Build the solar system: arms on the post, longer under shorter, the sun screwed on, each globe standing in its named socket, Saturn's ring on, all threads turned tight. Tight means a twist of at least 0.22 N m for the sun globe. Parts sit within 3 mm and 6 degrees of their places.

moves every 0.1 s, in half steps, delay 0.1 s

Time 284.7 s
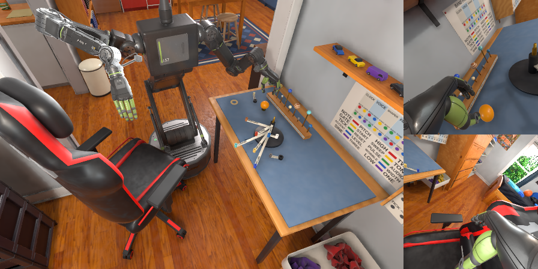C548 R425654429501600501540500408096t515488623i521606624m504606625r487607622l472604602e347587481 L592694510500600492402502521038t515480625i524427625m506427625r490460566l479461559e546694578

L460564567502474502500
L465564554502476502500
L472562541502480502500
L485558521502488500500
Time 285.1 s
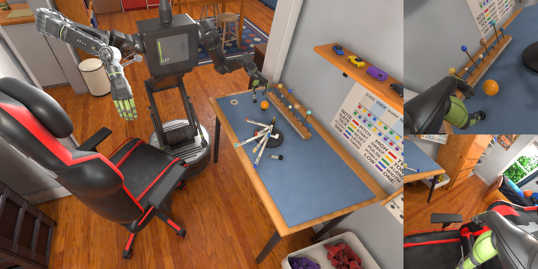C548 R425654429501600501540500408096t515488623i521606624m504606625r487607622l472604602e347587481 L584707524500600492400500502038t515480625i524427625m506427625r490460566l479461559e528698588

L496552507
L500532500
hold
hold
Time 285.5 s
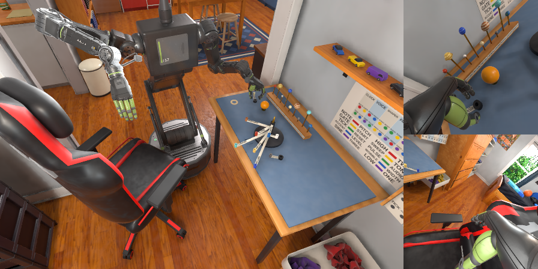C548 R425654429501600501540500408096t515488623i521606624m504606625r487607622l472604602e347587481 L583716526501600493400500498038t515480625i524427625m506427625r490460566l479461559e522698590

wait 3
L503500497
hold
L503500497
hold
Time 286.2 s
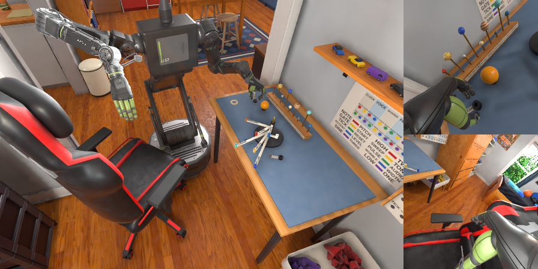C548 R425654429501600501540500408096t515488623i521606624m504606625r487607622l472604602e347587481 L583717526500600493400500499038t515480625i524427625m506427625r490460566l479461559e523698590

hold
L500508500500510500500t500498500e504490519
L500516498500520500500t500494499i499502500m500502500e503484531
L502520500500518500500t500497500i500504500m500503500e497486524
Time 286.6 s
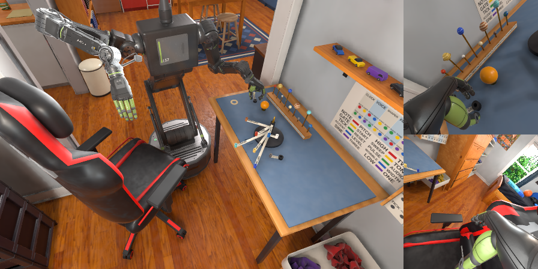C548 R425654429501600501540500408096t515488623i521606624m504606625r487607622l472604602e347587482 L583718526500600493400500504037t515479625i524427625m506427625r490460566l479461559e523696593

L502520500500512500500t500494499i500502500
L500514498t500501500i500502500
Lt500501500
hold
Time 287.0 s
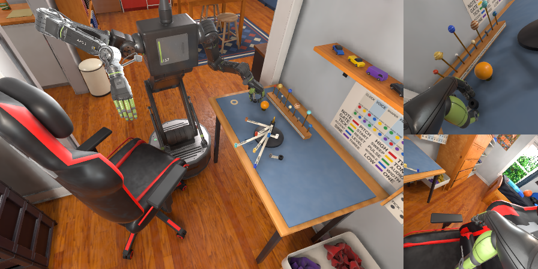C548 R425654429501600500540500408096t515488623i521606624m504606625r487607622l472604602e347587481 L584721526500600493401500511030t515475624i524430625m506430625r490460566l479461559e522695595

Lt500496500i500504500m500505500
Lt500496500i500504500
Lt500496500i500504500
Lt500496500i500504500m500505500
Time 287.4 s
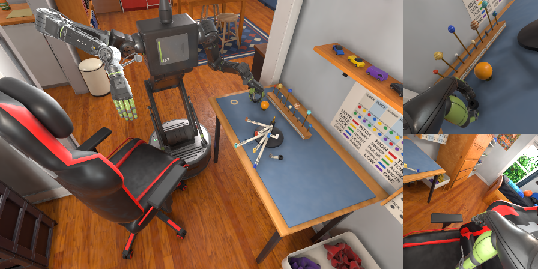C548 R425654429501600501540500408096t515488623i521606624m504606625r487607622l472604602e347587481 L583721525500600493401500511023t515472624i524434625m506434625r490460566l479461559e522695595

Li500504500m500505500
Lt500496500i500505500
Lt500501500i500501500m500503500
L500502500t500494498i500502499m500503498
Lt501487496i499505498m500506497r500500497l500500498
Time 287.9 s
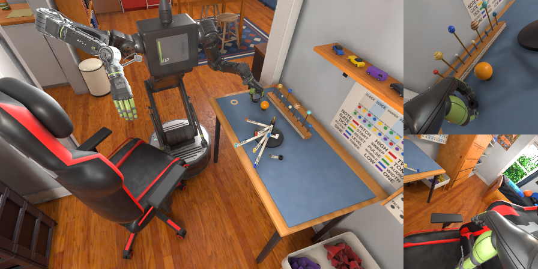C548 R425654429501600501540500408096t515488623i521606624m504606625r487607622l472604602e347587481 L584721525500600493401501511020t515471625i524437626m506436626r490460566l479461559e522695595

Lt502482495i499507498m500507497l501500497
L502496500i499507498r500500497
L502472498t501485495i499508497m500508497r500500497l501499497
L502448498500502500500r500500497
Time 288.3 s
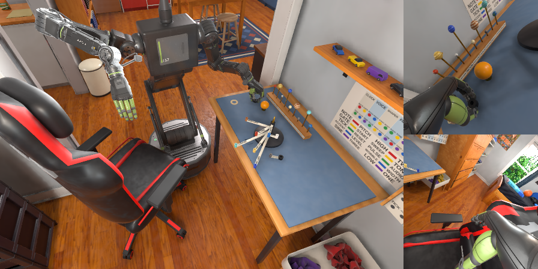C548 R425654429501600501540500408096t515488623i521606624m504606625r487607622l472604602e347587481 L583720526499600493401500511016t516468624i524437625m506437625r490460563l479461557e523695595

L505442495500510500500l500500498
L512444490502518500500i498508498m499508497r500500497l500500498
L522436484502526500500
L531430482502530500500r500499497l500499498
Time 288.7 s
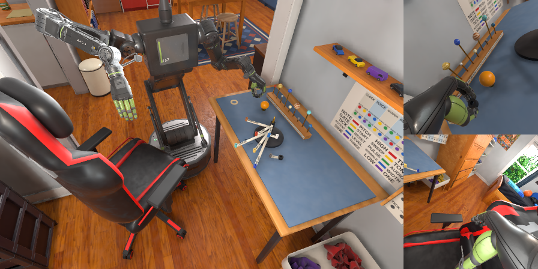C548 R425654429501600501540500408096t515488623i521606624m504606625r487607622l472604602e347587481 L585708524499600494402500521016t516468624i524438625m506437625r490460559l479460554e534693594

L529438482500528500500
L522454484500522500500
L512474490500512500500r499499499l500499499e529484500
L505490497
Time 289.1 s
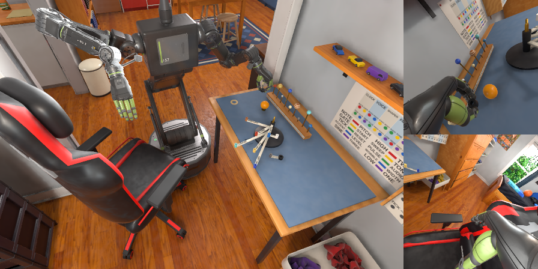C548 R425654429500600501540500408096t515488623i521606624m504606625r487607622l472604602e347587481 L591696521498600494408500539016t516468624i523437625m506437625r490459557l479459552e545688592

hold
Lr500499499
hold
hold
B500500496
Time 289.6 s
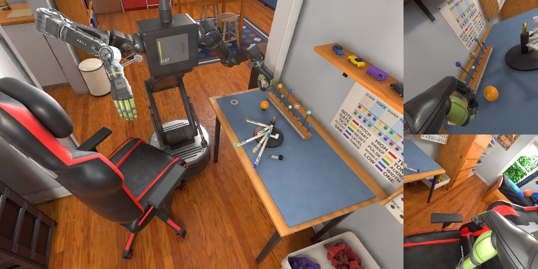C548 R425654429500600501540500408096t515488623i521606624m504606625r487607622l472604602e347587481 L591696521498600494408500539016t516468624i523437625m506437625r490458556l478459551e545688592

B500500484
B500500468
B500500452
B500500442
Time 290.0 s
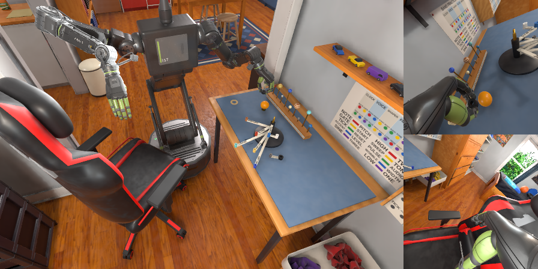C548 R415654432500600501531500405096t515488623i521606624m504606625r487607622l472604602e342587491 L588696508497600494412500548016t516468624i523437625m506437625r490458556l478459551e548688584

B500500436
Lt499485495 B500500435
B500500438
B500500448
